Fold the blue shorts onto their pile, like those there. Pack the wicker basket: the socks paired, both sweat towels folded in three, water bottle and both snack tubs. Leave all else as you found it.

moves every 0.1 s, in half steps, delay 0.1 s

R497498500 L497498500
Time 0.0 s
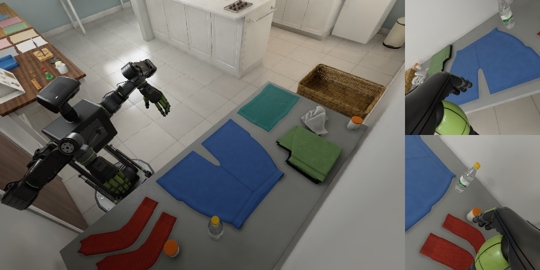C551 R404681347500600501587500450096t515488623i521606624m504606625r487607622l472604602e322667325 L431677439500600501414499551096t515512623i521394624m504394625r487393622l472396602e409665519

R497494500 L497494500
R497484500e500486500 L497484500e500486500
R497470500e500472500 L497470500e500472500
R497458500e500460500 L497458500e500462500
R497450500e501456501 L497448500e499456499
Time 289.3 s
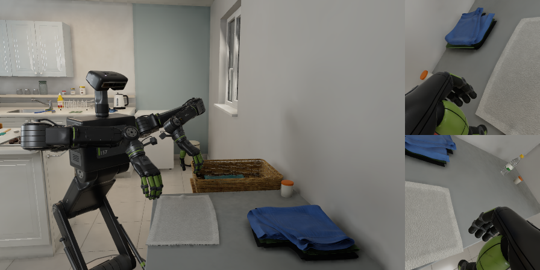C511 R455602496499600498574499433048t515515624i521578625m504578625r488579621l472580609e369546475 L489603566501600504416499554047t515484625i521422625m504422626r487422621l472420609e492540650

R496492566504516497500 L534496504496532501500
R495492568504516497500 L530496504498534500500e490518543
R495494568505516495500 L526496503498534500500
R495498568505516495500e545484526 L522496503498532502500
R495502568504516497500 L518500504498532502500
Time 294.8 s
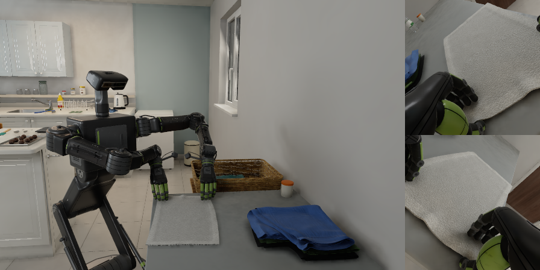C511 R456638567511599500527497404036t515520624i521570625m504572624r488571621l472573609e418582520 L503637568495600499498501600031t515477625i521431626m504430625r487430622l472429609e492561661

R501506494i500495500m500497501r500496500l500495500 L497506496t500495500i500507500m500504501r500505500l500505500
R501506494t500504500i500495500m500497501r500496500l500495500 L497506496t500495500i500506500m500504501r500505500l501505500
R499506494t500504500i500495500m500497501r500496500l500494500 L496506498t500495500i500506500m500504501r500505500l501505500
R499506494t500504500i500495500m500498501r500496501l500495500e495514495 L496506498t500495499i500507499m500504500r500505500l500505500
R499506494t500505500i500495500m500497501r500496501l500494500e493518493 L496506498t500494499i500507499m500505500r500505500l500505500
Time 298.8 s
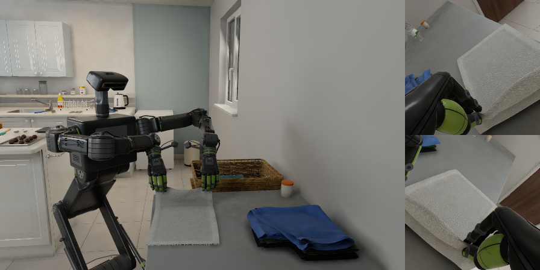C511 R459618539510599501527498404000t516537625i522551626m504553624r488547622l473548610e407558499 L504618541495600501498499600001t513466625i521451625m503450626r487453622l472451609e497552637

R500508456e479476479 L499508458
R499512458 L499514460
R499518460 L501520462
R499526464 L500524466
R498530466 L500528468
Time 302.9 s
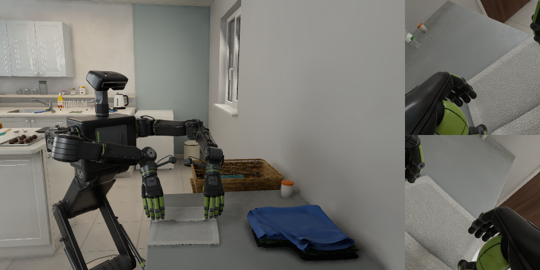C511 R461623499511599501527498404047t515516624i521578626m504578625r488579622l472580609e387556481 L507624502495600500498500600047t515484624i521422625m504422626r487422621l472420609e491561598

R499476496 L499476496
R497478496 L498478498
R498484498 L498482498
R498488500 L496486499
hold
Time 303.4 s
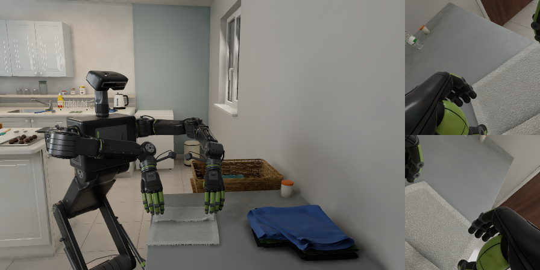C511 R461619498511599501527498404047t515516624i521578626m504578625r488579622l472580609e386554481 L507619500495600500498500600047t515484624i521422625m504422626r487422621l472420609e490559597

L498496502
hold
hold
R497500494 L499500496e494498487
R498500486 L498502488
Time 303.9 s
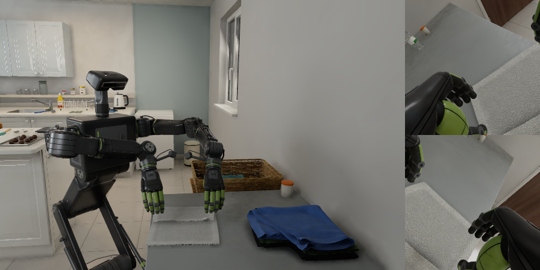C511 R461618497511599501527498404047t515516624i521578626m504578625r488579622l472580609e385554481 L507618500495600500498500600047t515484624i521422625m504422626r487422621l472420609e490559596

R495504477500498498500 L499504478499498496500
R496508471501496496500 L500508472
R494514465501496496500 L500512466497496494500
R495516463503496494500 L499514464497496494500
R494518465503496494500 L498518466497496492500
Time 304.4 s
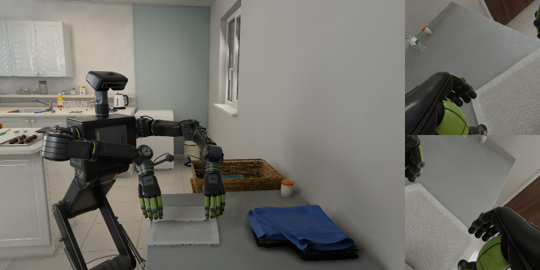C511 R461621489514599503530498405047t515516624i521578626m504578625r488579622l472580609e379556478 L507621492499600499495501600047t515484624i521422625m504422626r487422621l472420609e486561588

R494520469501496494500 L498520469499496492500
R496520471501496494500 L499522474499496494500
R497522473 L501522476497496494500
R499524478501498496500 L499524480497496494500
R500526482501498496500 L498526482
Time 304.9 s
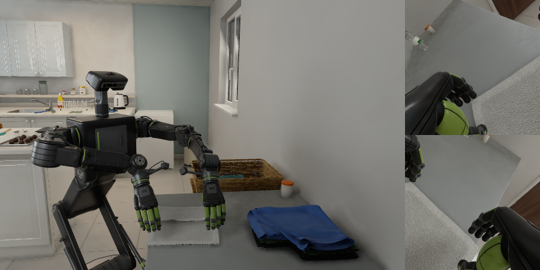C511 R460627482517598504533498406047t515516624i521578626m504578625r488579622l472580609e375560475 L507627484504600497492503600047t515484624i521422625m504422626r487422621l472420609e481566581

R500528484 L498530486498498498500
R502530486 L498532488
R502532488 L499530492
R501530494 L499528494
R501520496 L498520498
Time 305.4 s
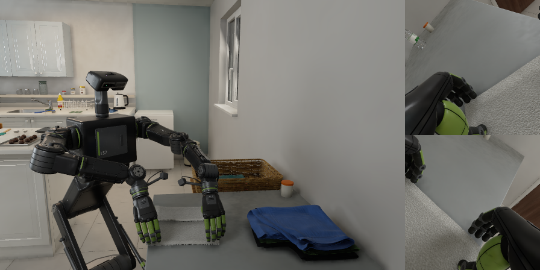C511 R461636478518598505533498406047t515516624i521578626m504578625r488579622l472580609e374564474 L508635480506600496491504600047t515484624i521422625m504422626r487422621l472420609e474573574

R500514500 L496514499
R500506500 L498512504
hold
hold
Rt499501500
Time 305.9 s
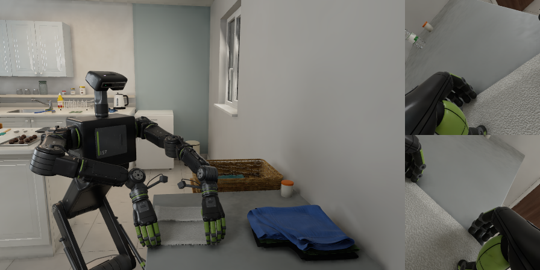C511 R461638477519598505533499406048t516515624i521578626m504578625r488579622l472580609e374566475 L507637479506600497491504600048t514485624i521422625m504422626r487422621l472420609e469577570

Rt499505500i500495500m500496500r500495500l500494500 Lt501494500i500505500m500506499r500505500l500506500
hold
Ri500494500m500496500r500495500l500494500 L498510504500500500500m500505500r500505500l500506500
Rt500505500i500494500m500496501r500495500l500494500 Li500504500m500504500r500505500l500506500
Ri500494500m500496501r500495500l500494500 L500510502500500500500t501500500i500504500m500504500r500505500l500506500
R498504502t500505500i500494500m500495500r500495500l500495500 Li500504500m500505500r500505500l500505500
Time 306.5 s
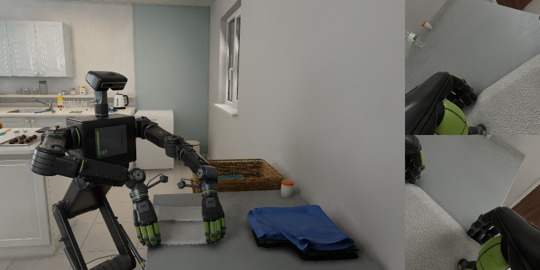C511 R461638477519598505534499406039t515517625i521570626m504572625r488571622l472571609e374566475 L507637480506600497491503600039t514483624i521428625m504429625r487429621l472429609e469577570

Rt500506500i500494500m500494500r500495500l500495500 L500510502500502500500i500504500m500504500r500505500l500505500
R498506504i500494500m500494500r500495500l500495500 L499510506i500504500m500504500r500505500l500505500
Rt499506500i500494500m500495500r500495500l500495500 Li500504500m500505500r500505500l500505500
R498506504t499507500i500494500m500494500r500494500l501495500 L499510508502500500500i500505500r500505500l500505500
R497506506t499507500i500493500m500494500r500494500l501495500 Lm500504500r500505500l500505500
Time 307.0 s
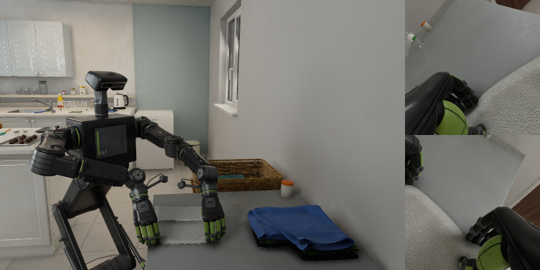C511 R461637478519598505534499406027t516521625i521561626m504565626r488564622l472563609e374566475 L507637480507600498492503600033t514483624i521434625m504436625r487437622l472437609e469577570

Rt499508500i500493500m500495500r500494500l500495500 L499510506i500505500m500505500r500505500l500505500
R498506504t499508499i500493499m500494499r500494500l500496500 L499510508i500505500r500505500l500505500
R498506504t499509499i500492499m500494500r500494500l500496500 L499510510i500505500m500504500r500505500l501505500
R497506506t499509499i500493499m500495500r500494500l500495500 L499510510502500502500t501502501i500505500m500505500r500505500l501505500
R497504506m500495500r500494500 L498510512i500505500r500505500l500505500
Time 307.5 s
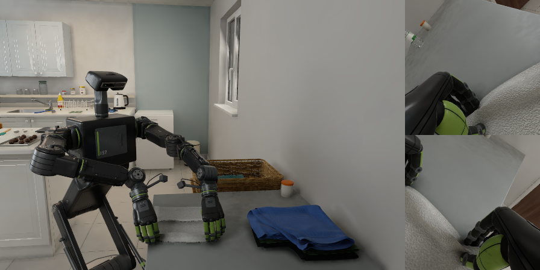C511 R460638478519598505533499406009t516529625i521551626m504555625r488554622l472556609e374566475 L507637480507600498491502600025t514481624i521440625m504442625r487445622l472445609e471576571

R495506507t499502500i500496499m500495500r500494500l500495500 L498510512502500500500i500505500m500504500r500505500l500505500
R494506511m500494500l500495500 L500510516i500505500m500504500r500505500l500504500
R494506513m500494499 L500510516502500500500i500506500m500504500r500505500
R496506512t498505499m500498499 L500510514i500506499m500504500
Rt500521494i498490496m500496497 Li500507498m500505500
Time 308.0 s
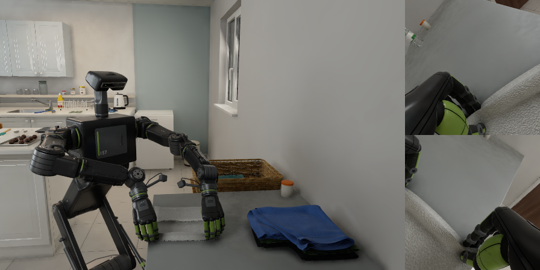C511 R460637480519598505533498406005t517530625i522549625m504550626r488547622l472549609e374566475 L507637482506600499491501600018t514481624i521447626m504448625r487452622l472451609e474575574

Rt502536485i497482491m500492495 L499510510502500500500
Rt504545476i497476487m501488493 L499510508t502480496i499507497m500502498
Rt504543477m501489494 Lt504464490i498514494m500505497
Lt506454482i498519490m500508495
Rt504542477 Lt505459482i497520489m501509495
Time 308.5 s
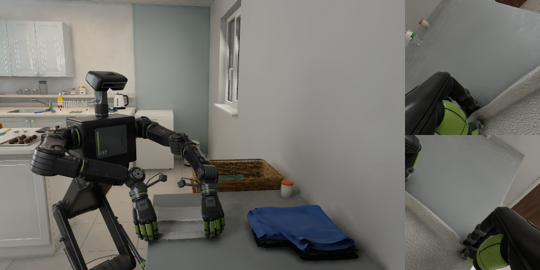C511 R460638480519598505533498406001t517534625i521550625m503549624r488547622l472548609e374566475 L507637483506600500491500600004t514473623i521454624m504453624r487453622l472451609e474574574

Rt504543477m503490495 Lt505459481i497521488m502511495
Lt506459480
R498500502 L499506504t506459480i497522488
R498494502m503489495 L499500504
R499486504m503489494 L499490506t506458480
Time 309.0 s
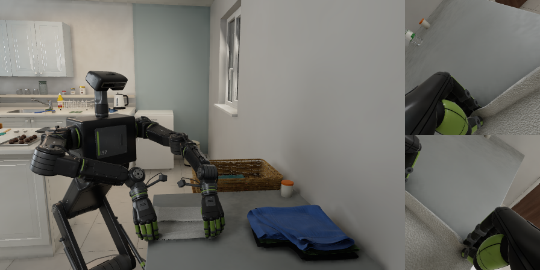C511 R460637480519598505533498406000t517534625i521550626m502549625r488547622l472548609e374566475 L507637483506600500491501600002t515470624i521453625m504454624r487453622l472451609e474574574

R499474506 L499478508
R498464512t502537482i497478489m500490494 L498466512
R496458514t501529488i498482492m499493496 L498456516
R496458516t500522492i498486494m499495497 L497456520
R497460520 L497458522500502502500
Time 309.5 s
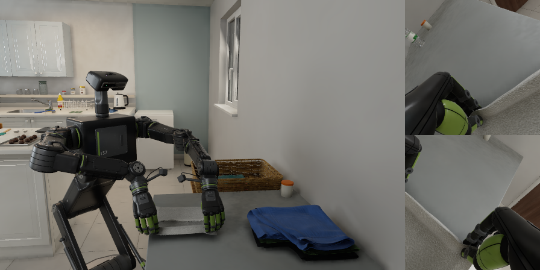C511 R459631482519598505533498406000t518534625i522551626m505549625r488547622l472548609e373563474 L507631484506600500491500600001t515469624i521452625m504453625r487453622l472451609e479569578

R499462524t500523492 L499460524499504504500
R498464528 L498462528501504506500
R498468532 L498466532501504506500
R497472536 L497472536
R497476538 L497474538
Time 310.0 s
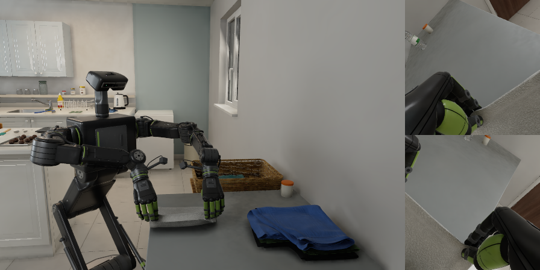C511 R459621489519598505533498406001t516534625i519551626m505549625r488547622l472548609e375557476 L507621491502600501494500600001t515469624i521452625m504453625r487453622l472451609e486561589

R497478540 L497478540
R499482540e521484511 L497482542
R499488542 L496488544500500502500
R497494542 L496492544
R496500544 L494500544
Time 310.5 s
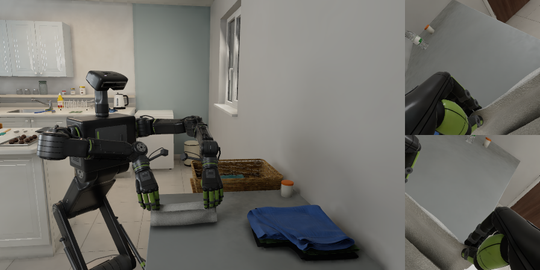C511 R459617498518598505533498406001t516534625i519551626m505549625r488547622l472548609e379554477 L506617501502600500494500600001t515469624i521452625m504453625r487453622l472451609e491557598

R496504544 L494502544
R496506544 L497504542
R497510542 L497508542
R497514540 L497514540
R497520536 L495520536
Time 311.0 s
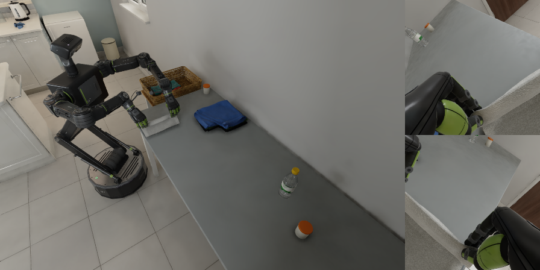C544 R399729518515598512570498428001t516534625i519551626m505549625r488547622l472548609e346665462 L441728540501600501453500588001t515469624i521452625m504453625r487453622l472451609e391665626

R484524530 L482524529
R484528525 L483528527
R485530524 L484530525
R487528520 L486528519
R489526517 L489526517
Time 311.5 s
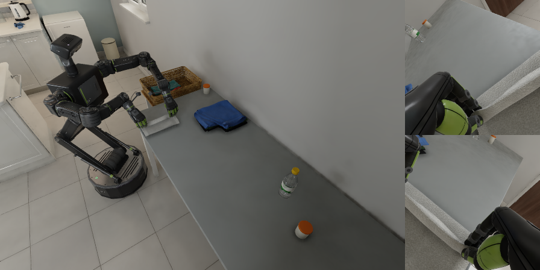C544 R395736525514598512570498428001t516534625i519551626m505549625r488547622l472548609e350670467 L437736547501600501453500588001t515469624i521452625m504453625r487453622l472451609e389668633

R490524513 L490524513
R493518507 L495518508
R495510504 L495510504
R497502501501500498500
hold
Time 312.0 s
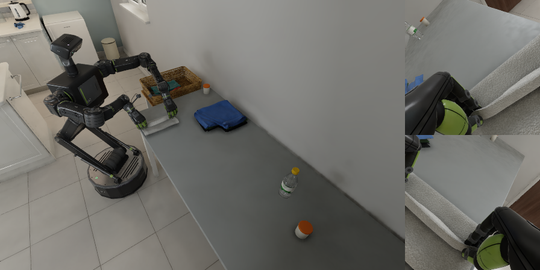C544 R394741528514598512570498428001t516534625i519551626m505549625r488547622l472548609e351673469 L436741550501600501453500588001t515469624i521452625m504453625r487453622l472451609e389670635

hold
R496498502t501522492l500501500 L497498501t505459481i497522488r500499500
R494498506t500513495i501494497m499503499r499508501l498507502 L495498504t504470488i499510495m501501497r499492501l498493501
R492500509t499495499i503513501m499513500r499520501l498519502 L492498509t501494498i500489501m500481502r499480501l497483502
R490500513t499483499i502523500m500523500r499527500l501526500 L489498514t500514501i500473501m500473501r500473500l500472500
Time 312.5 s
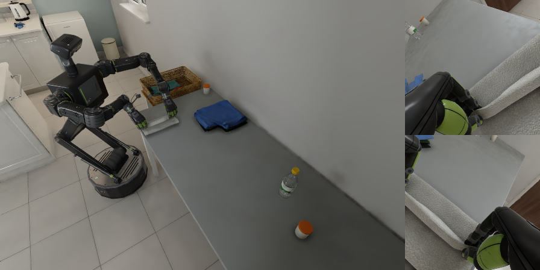C544 R393741529515598512570498428003t517535625i520553626m504552625r487551623l471553610e352673470 L435741551501600501453500588002t515468624i522450625m504450625r487449622l471447610e388670636

R489498517t498480500i501522500r500520500l501519499 L489498517t499520501i499475500m500478500r500482500e494490513
R488496519i500516499m500516500r501509499 L488496519t500520501i499479499m501484499r501490499e494490513
R487496520t500494500i500507499r501506499l501507499 L487496518t500508500i499492499m500493499r501494499l501494499e493498519
R488496519 L486496519t500501500m500497500e493498519
R487496520 L487496520i500501500e493500519
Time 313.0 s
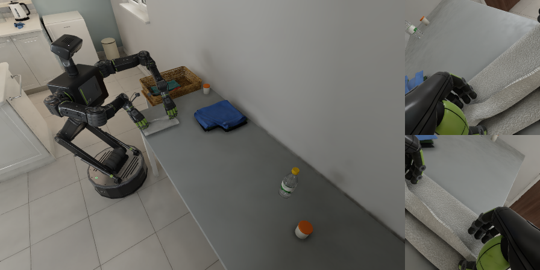C544 R391741534515598512570498428047t515516624i521578625m504577625r487576622l472578610e354673474 L432741556501600501453500588049t515486624i521421625m504422625r487424622l472421609e386668641

R486496519 L487494520e491502522
R487492520 L487490518r500499500e491494518
R488490519 L487488518e491494518
R489486514 L488486516
R490484513 L490484513
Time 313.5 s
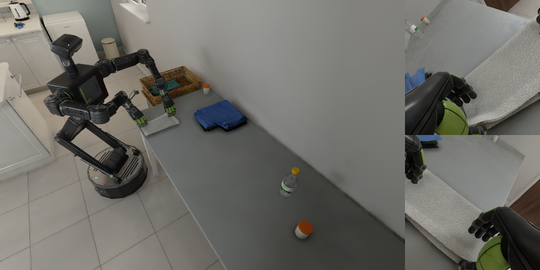C544 R388739539515598512569498428048t515515624i521578625m504578625r488578622l472580609e355673479 L430739561501600501453500588047t515485625i521422625m504422625r488422621l472420609e384667646

R492486509 L492486509
R496484507 L494484506
R494482506 L494482506
R494480506 L494480506
R494478506 L494478506
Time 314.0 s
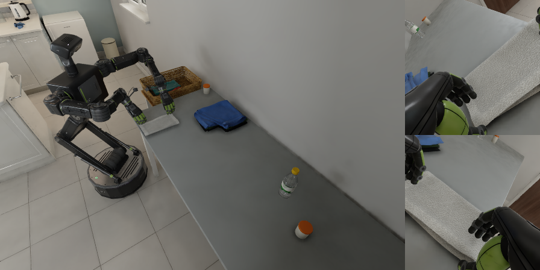C544 R386736541515598512570498428048t515515624i521578625m504578625r488578622l472580609e356671480 L428736564501600501453500588047t515485625i521422625m504422625r488422621l472420609e382666649

R494478506 L495476504
R494478506 L495474504
R495476504 L495474504
R496472502 L496474502
R497472501e498472503 L494472501
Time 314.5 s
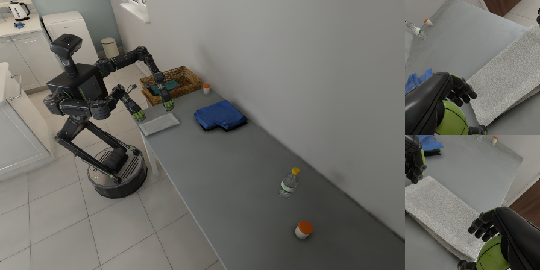C544 R386730543515598512570498428048t515515624i521578625m504578625r488578622l472580609e356668481 L428730565501600501453500588047t515485625i521422625m504422625r488422621l472420609e381664651

R497474501e497464505 L496472500
R496476500e496466502 L497476501
R497480501 L498480499
R498486499 L498484499
R498492499
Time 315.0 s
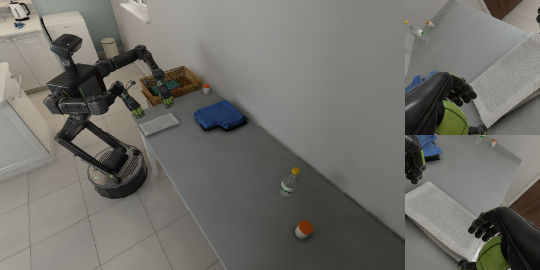C544 R385724544515598512570498428048t515515624i521578625m504578625r488578622l472580609e355661482 L427724565501600501453500588047t515485625i521422625m504422625r488422621l472420609e380662652

hold
hold
R498498496500494500500 L501498498501498498500
R497498493499488502500 L506498499500494500500
R499498487497484501500 L513498499500488500500
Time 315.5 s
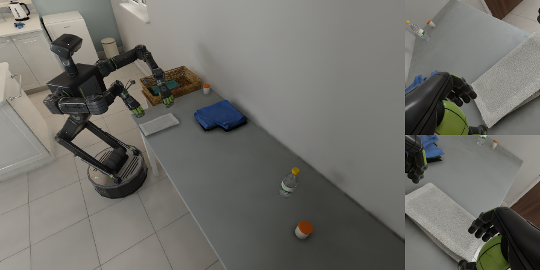C544 R385724543514598512572498430048t515515624i521578625m504578625r488578622l472580609e355661481 L428724565501600501452500588047t515485625i521422625m504422625r488422621l472420609e380662652

R500498486497478501500 L517498499500482500500e504490490
R501498484497472501500 L520496498500478500500e504484486
R499498483494470501500 L521496497500476500500
R499498483494468501500 L519498496498476499500
R501498484494468501500 L517498496497476501500
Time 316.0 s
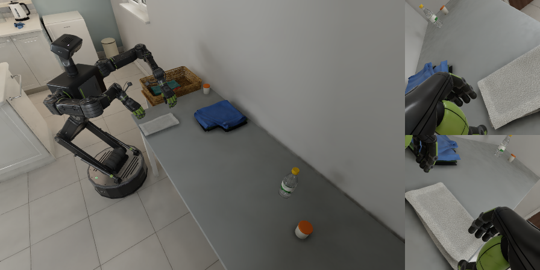C544 R386724539510599511586497449048t515515624i521578625m504578625r488578622l472580609e352659474 L433724565500600501437500578047t515485625i521422625m504422625r488422621l472420609e381659649

R501498484496468500500 L515498495499476502500
R501498484497468501500 L514498492500474500500
R499500483497470501500 L511498490500472500500
R499500483496472500500 L509500489500468500500
R500502486496472500500 L506502490500468500500
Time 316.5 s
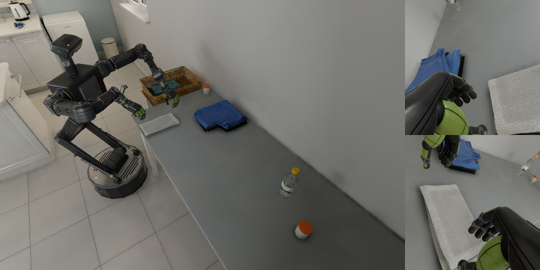C544 R386724535506599510597496476048t515515624i521578625m504578625r488578622l472580609e346658463 L438724564499600500420500560047t515485625i521422625m504422625r488422621l472420609e383658645

R500504486496474500500 L506502490502468501500
R500504486496474500500 L506504490502468501500e511488467
R500506486496474500500 L507506488500466500500
R500506486497474498500 L506506490500466500500
R501508487496474500500 L504508490502466501500
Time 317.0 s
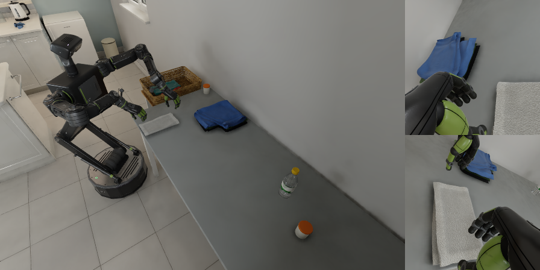C544 R387726531505600508600495503048t515515624i521578625m504578625r488578622l472580609e339659455 L440726561499600500405499530047t515485625i521422625m504422625r488422621l472420609e386655636

R503508488496474500500 L504506490502468501500
R502508489497474498500 L504508490500468500500
R503510492497476498500 L501510491500468500500
R505512492497480498500 L497512489499468502500e508498460
R507514493498484499500 L494514487499468502500
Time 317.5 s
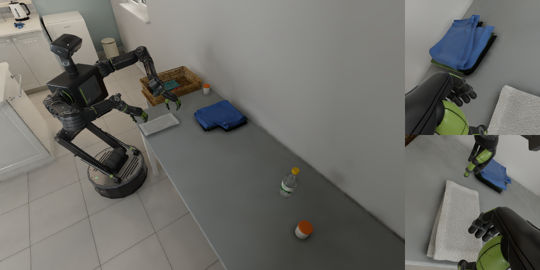C544 R388729529505600505596494526048t515515624i521578625m504578625r488578622l472580609e335660450 L441729558498600500400498500047t515485625i521422625m504422625r488422621l472420609e389656627

R509516494497484498500 L491516488502466501500
R509520494497482498500 L490520486502466501500
R509524496497482498500 L488520485499468502500
R506524499496484500500 L487524490499468502500
R503526502497484501500 L488526493500470500500
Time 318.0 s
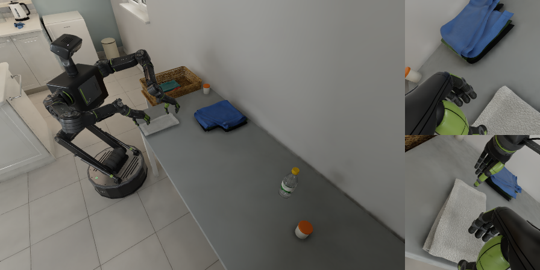C544 R391735527505600503591494541048t515515624i521578625m504578625r488578622l472580609e335663449 L439735555497600499405497470047t515485625i521422625m504422625r488422621l472420609e391658616

R503532502498488499500 L490532496500478500500
R502538501 L493538496500486500500
R502540501500498500500 L494540499500490500500e504520479
R501536503500496500500 L496536500500492500500
R499528502 L496528500
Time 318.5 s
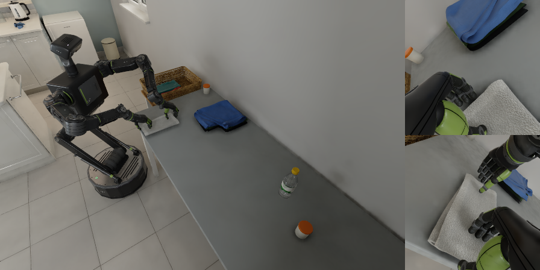C544 R392745528505600502588494547048t515515624i521578625m504578625r488578622l472580609e337669450 L438745554497600498410496456047t515485625i521422625m504422625r488422621l472420609e392664610

R499520502 L496520500500498500500
R497514501 L497514501500498500500
Lt502500500
R497510501501500503500m501501501 Lt502501500
hold
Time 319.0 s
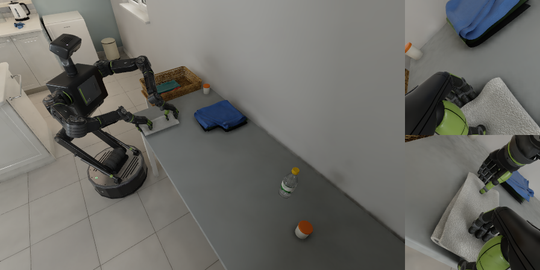C544 R392746528507600503588492547047t515515624i521578625m504577624r488578622l472580609e337671450 L438746554497600498411496455047t513484624i521422625m504422625r488422621l472420609e392665609

Ri500500501 Lt503500500
R497510501t500501500r500499500l500499500 Li500501500m500501500r500501500l500502500
R499510502t500505500i500496500m500496501r500495500l500495500 Lt502496501i500505500m500505500r500505500l500505500
R501510503i500495500 L494510501l500506500
R502510504t500505500i500495500m500496501r500495500l500495500 L493510500503500499500i500505500m500505500r500505500l501506500
R502510504t500504500i500495500m500496500r500495500l500495500 L494512501t502496500i500505500m500505500r500505500l501506500
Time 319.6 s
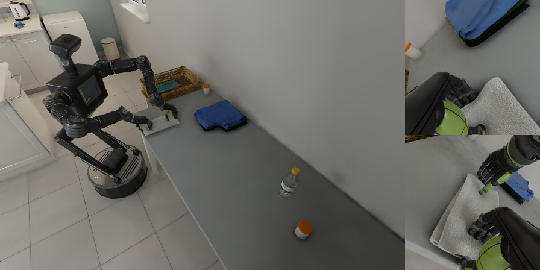C544 R393746528507600503588492548038t515520624i521573625m504573625r488574622l472575609e337672450 L437746553496600498411496455040t513482624i521427625m504427625r488426621l472426609e392665609

R502510504t500504500i500495500m500496500r500495500l500495500 L494512501t502496500i500505500m500505500r500505500l500505500
R501510503t500504500i500496500m500496500r500495500l500495500 L493512500t502496500i500505500m500505500r500505500l500505500
R501510503t500504500i500496500m500496501r500495500l500495500 Lt502496500i500505500m500505500r500505500l500505500
R502512504t500504500i500496500r500495500l500495500 L494512501t502496500i500505500m500505500r500505500l500505500
R502512504t500505500m500496501r500495500l500495500 L493512500t502496501i500505500m500505500r500505500l500505500
